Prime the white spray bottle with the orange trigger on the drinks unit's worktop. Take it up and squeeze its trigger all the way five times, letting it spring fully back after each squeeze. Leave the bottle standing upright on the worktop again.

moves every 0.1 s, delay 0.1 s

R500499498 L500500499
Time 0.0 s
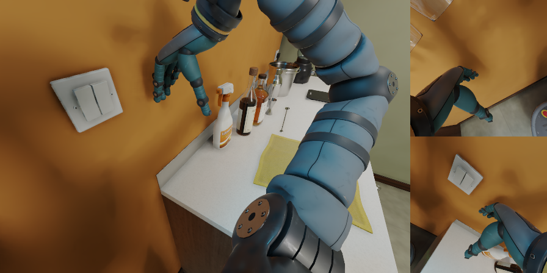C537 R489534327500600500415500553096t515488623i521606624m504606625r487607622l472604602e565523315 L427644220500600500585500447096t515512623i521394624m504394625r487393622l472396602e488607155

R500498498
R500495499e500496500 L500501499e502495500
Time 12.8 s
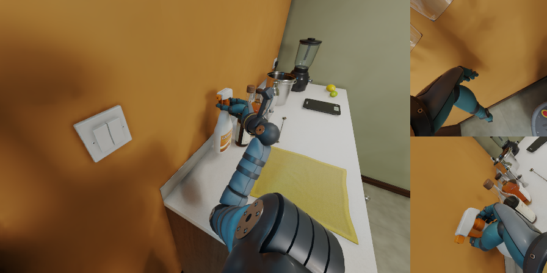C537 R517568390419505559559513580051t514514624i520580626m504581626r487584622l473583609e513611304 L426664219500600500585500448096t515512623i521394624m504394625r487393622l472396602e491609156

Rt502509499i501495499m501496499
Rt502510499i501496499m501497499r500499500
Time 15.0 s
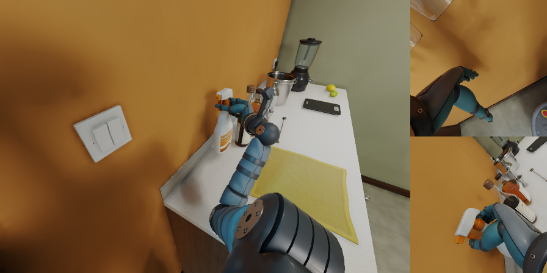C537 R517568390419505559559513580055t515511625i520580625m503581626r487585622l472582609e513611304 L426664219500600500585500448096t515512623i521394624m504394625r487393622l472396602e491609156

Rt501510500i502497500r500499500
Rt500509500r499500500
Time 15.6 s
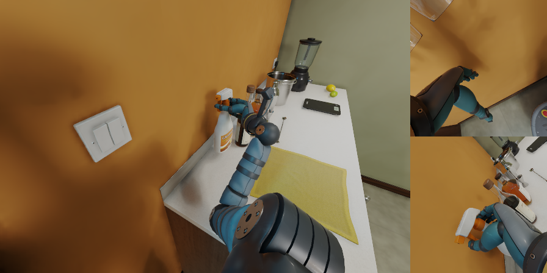C537 R517568390419505559559513580058t514509625i520581626m503582626r487586622l472582609e513611304 L426664219500600500585500448096t515512623i521394624m504394625r487393622l472396602e491609156

hold
Rt501517498i501494499m501495499r501499500
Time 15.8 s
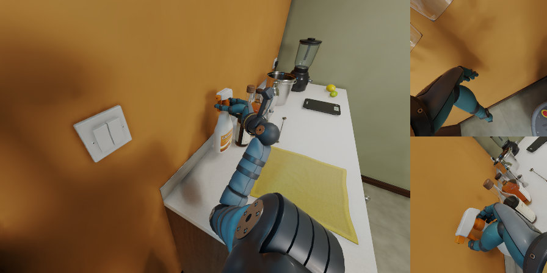C537 R517568390419505559559513580058t514509625i520581626m503582626r487586622l472582609e513611304 L426664219500600500585500448096t515512623i521394624m504394625r487393622l472396602e491609156

Rt502530495i501488498m501492498r500497500
Rt504542490i501481497m501488498r500496500l499496501
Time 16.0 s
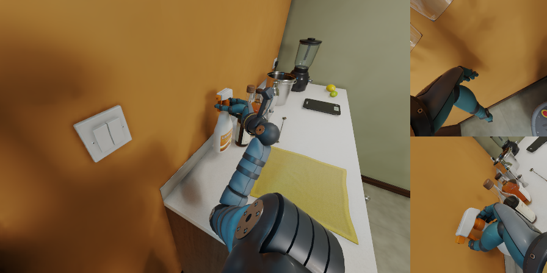C537 R517568390419505559559513580056t514510625i520581626m503582626r488586622l472582609e513611304 L426664219500600500585500448096t515512623i521394624m504394625r487393622l472396602e491609156

Rt504541489i501479496m501487497r500495499
Rt504535490i501478496m501486497r500494499l499495501
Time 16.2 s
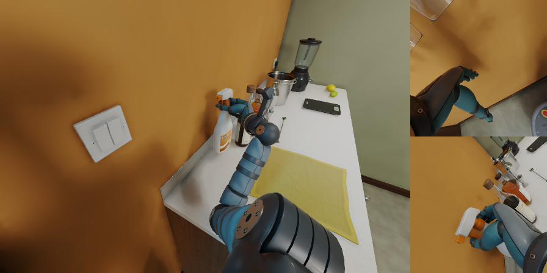C537 R517568390419505559559513580047t514518624i520580625m504581626r487585622l472581609e513611304 L426664219500600500585500448096t515512623i521394624m504394625r487393622l472396602e491609156

Rr500493499l499496500
Rl499497500
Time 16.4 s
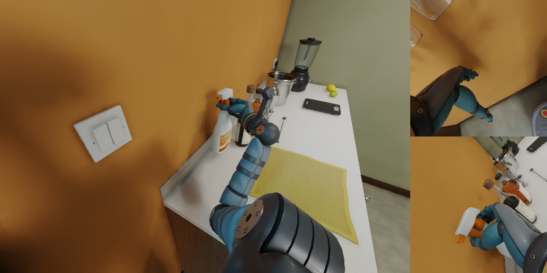C537 R517568390419505559559513580047t514518624i520580625m504580626r487584621l472580609e513611304 L426664219500600500585500448096t515512623i521394624m504394625r487393622l472396602e491609156

Rt503526493i501484497m501490497r500496500
Rt502518496i501488498m501493498r500497500
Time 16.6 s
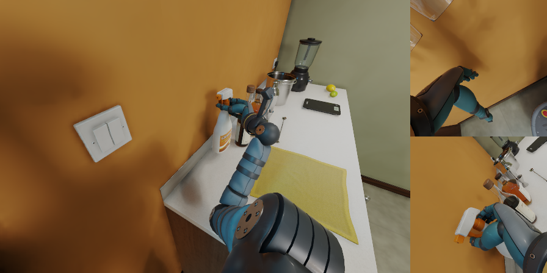C537 R517568390419505559559513580047t514517624i520579625m504580626r487583621l473580609e513611304 L426664219500600500585500448096t515512623i521394624m504394625r487393622l472396602e491609156

Rt502513498i501491499m501494499r500498500
Rt502510499i501493500m501495499
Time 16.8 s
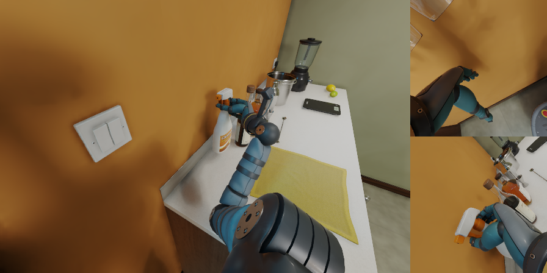C537 R517568390419505559559513580050t514515624i520579625m504580625r487583621l473580609e513611304 L426664219500600500585500448096t515512623i521394624m504394625r487393622l472396602e491609156

Rt501509499i502495500m501496499r499499500
Rt501510499i502496500m501497499l499499500
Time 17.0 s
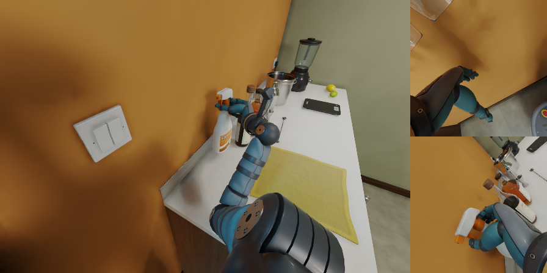C537 R517568390419505559559513580054t515511625i520580626m504581626r487584621l473580609e513611304 L426664219500600500585500448096t515512623i521394624m504394625r487393622l472396602e491609156

Rt500510499i502496499r500499500
Rt500509499i501497499r500499500
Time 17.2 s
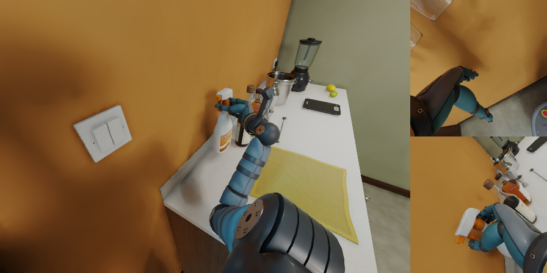C537 R517568390419505559559513580056t515509624i520581626m504582626r487585622l473581609e513611304 L426664219500600500585500448096t515512623i521394624m504394625r487393622l472396602e491609156

Rr500499500
Rt501509500r500499500
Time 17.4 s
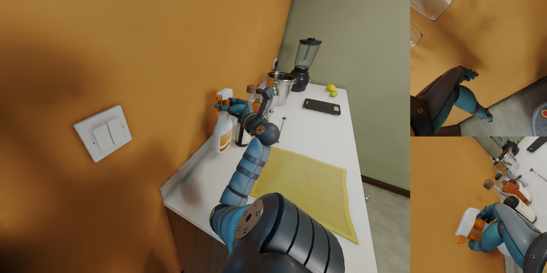C537 R517568390419505559559513580057t514509624i520581625m504582626r487585622l472581609e513611304 L426664219500600500585500448096t515512623i521394624m504394625r487393622l472396602e491609156

hold
Rt501509500i501497500r500499500
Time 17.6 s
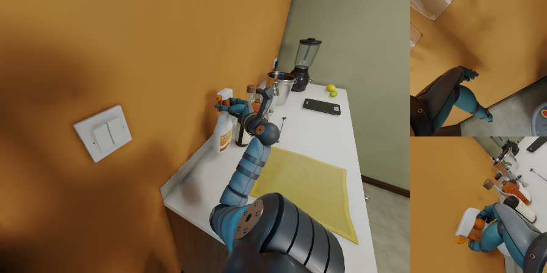C537 R517568390419505559559513580058t514509624i520581625m504582626r487586622l472581609e513611304 L426664219500600500585500448096t515512623i521394624m504394625r487393622l472396602e491609156

Rm500496500
Rt501517499i501494500m500495499
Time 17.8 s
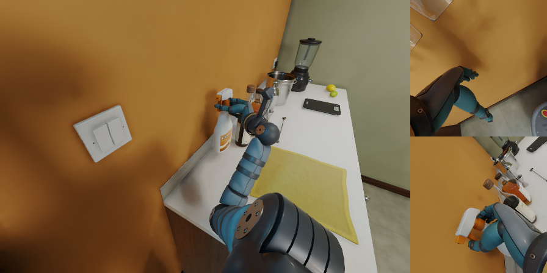C537 R517568390419505559559513580058t514509624i520581625m504582626r487586622l472581609e513611304 L426664219500600500585500448096t515512623i521394624m504394625r487393622l472396602e491609156

Rt502530496i501488499m501492499r500497500
Rt503542490i501481497m501488497r500496500l500497501
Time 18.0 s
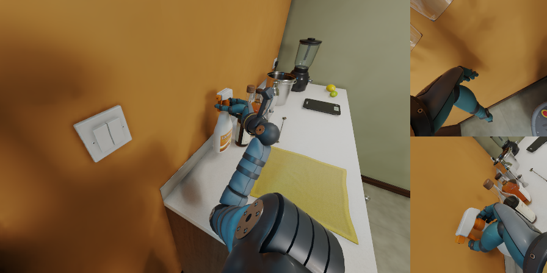C537 R517568390419505559559513580055t514511625i520581626m503582626r487586622l472581609e513611304 L426664219500600500585500448096t515512623i521394624m504394625r487393622l472396602e491609156

Rt504541489i501479496m501487497r500495500l500496501
Rt504535490i501478496m501486497r500494500l500496501
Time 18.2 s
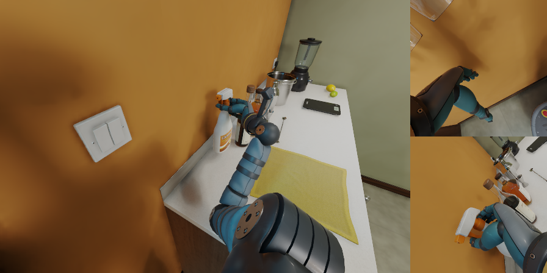C537 R517568390419505559559513580047t514518624i520580626m503581626r487585622l473581609e513611304 L426664219500600500585500448096t515512623i521394624m504394625r487393622l472396602e491609156

Rr500493499l499497500
hold
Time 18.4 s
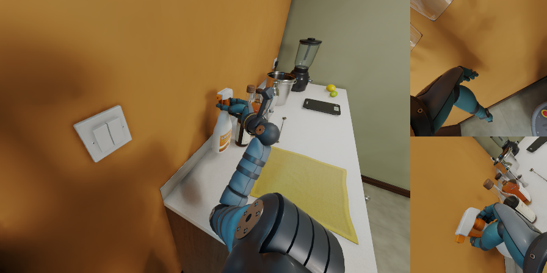C537 R517568390419505559559513580047t514518624i520580626m503581626r487584622l473580609e513611304 L426664219500600500585500448096t515512623i521394624m504394625r487393622l472396602e491609156

Rt503527493i501483497m501490497r500496500l499499500
Rt502518496i501488498m501492498r500497500l499498500
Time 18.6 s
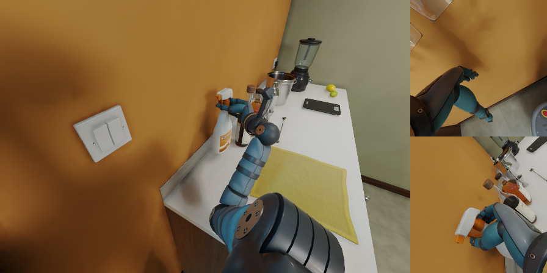C537 R517568390419505559559513580047t514517625i520579626m503580626r487583621l473580609e513611304 L426664219500600500585500448096t515512623i521394624m504394625r487393622l472396602e491609156

Rt502513498i502491499m501494499r500498500
Rt502510499i502493499m501495499r500499500
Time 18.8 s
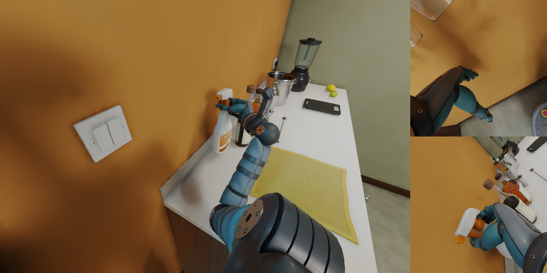C537 R517568390419505559559513580049t514515624i520579626m503580625r487583622l473580609e513611304 L426664219500600500585500448096t515512623i521394624m504394625r487393622l472396602e491609156

Rt502510499i502495499m501496499
Rt501510499i502496500m501497499r500499500l498499500
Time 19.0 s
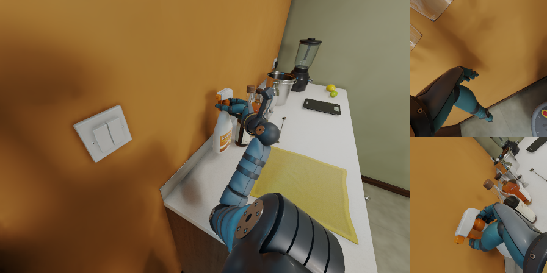C537 R517568390419505559559513580053t514511625i520579626m503580626r487584622l473580609e513611304 L426664219500600500585500448096t515512623i521394624m504394625r487393622l472396602e491609156

Rt501510499i502496500r500499500
Rt500509499r500499500
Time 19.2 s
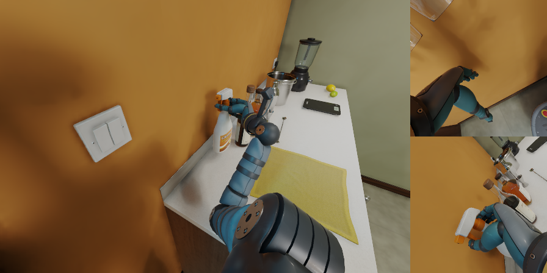C537 R517568390419505559559513580056t515510625i520580626m503582626r487585622l472581609e513611304 L426664219500600500585500448096t515512623i521394624m504394625r487393622l472396602e491609156

Ri501496499r500499500l499497501
Rt500509500
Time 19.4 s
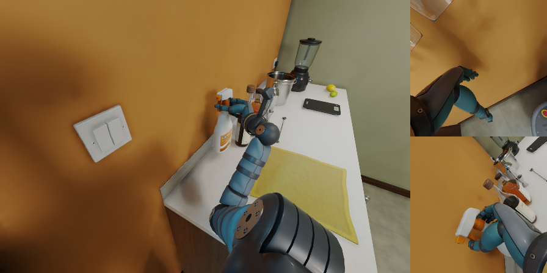C537 R517568390419505559559513580057t514509624i520581626m503582626r487585622l472581609e513611304 L426664219500600500585500448096t515512623i521394624m504394625r487393622l472396602e491609156

Ri501497500r500499500l500498501
Rm501496499r500499500l500499500
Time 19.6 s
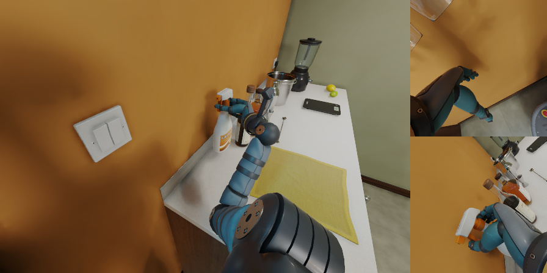C537 R517568390419505559559513580058t514508624i520580625m503582626r487585622l472581609e513611304 L426664219500600500585500448096t515512623i521394624m504394625r487393622l472396602e490609156

Rt501509500l499500500
R500501498r500499500l499500500
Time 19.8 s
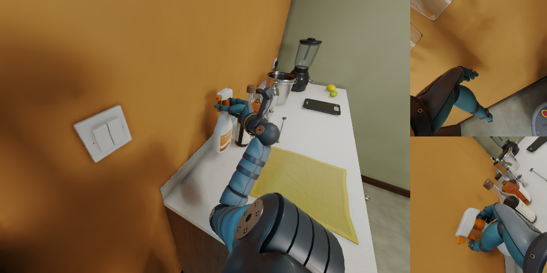C537 R517568390419505559559513580058t514508624i520581626m503582626r487586622l473582609e513611304 L426664219500600500585500448096t515512623i521394624m504394625r487393622l472396602e491609156

R500508498500500501500r500499500l499499500
R501515498498500502500r500499500
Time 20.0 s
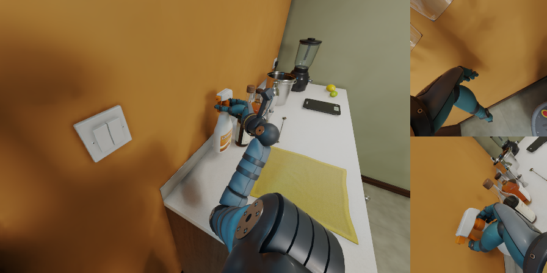C537 R517570390419505559559514580058t514509624i520581626m503582626r487586622l473582609e512611303 L426664219500600500585500448096t515512623i521394624m504394625r487393622l472396602e490609156

R501519498498500502500r500499500e494505490
R500519498499500501500e494504490
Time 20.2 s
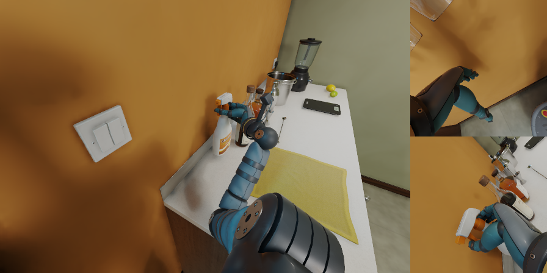C537 R517575390419505559559517579058t514509624i520581626m503582626r487586622l473582609e511612301 L426664219500600500585500448096t515512623i521394624m504394625r487393622l472396602e491609156

R500515498e496504491
R501511498t502508500r500499500
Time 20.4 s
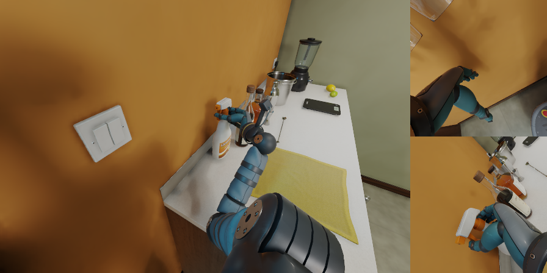C537 R517579390419505559558517579058t513509624i520581626m503582626r487586622l472582609e510613298 L426664219500600500585500448096t515512623i521394624m504394625r487393622l472396602e490609156

R501510498
R500506498r500499500
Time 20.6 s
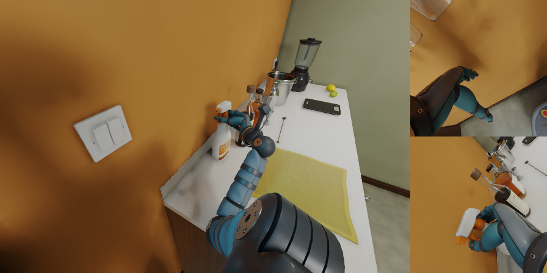C537 R518580390419504559559517579058t514508625i520581626m504582626r487586622l473582609e511614297 L426664219500600500585500448096t515512623i521394624m504394625r487393622l472396602e491609156

Rl499498500
hold
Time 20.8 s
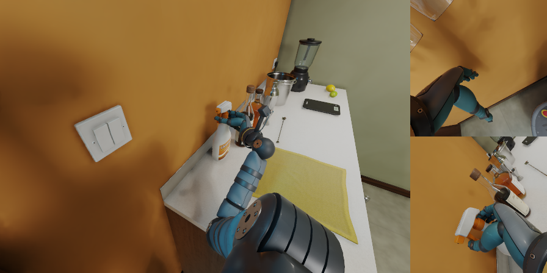C537 R517581390419504559559516579058t515508625i521581626m504582626r487586622l473582609e510614297 L426664220500600500585500448096t515512623i521394624m504394625r487393622l472396602e490609156

hold
R501506500t500504500i500498500m500498500r500499500l499499500
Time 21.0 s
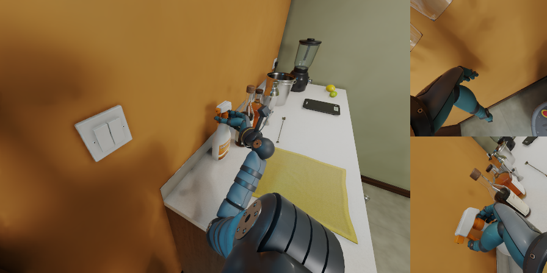C537 R517581390419504559559516579058t516508625i521581626m505582625r487586622l473582608e510614297 L426664220500600500585500448096t515512623i521394624m504394625r487393622l472396602e490609157

R501508501t499500500i499500500m499500500r500501500l500501500
Rt499499500i500501500m500501500
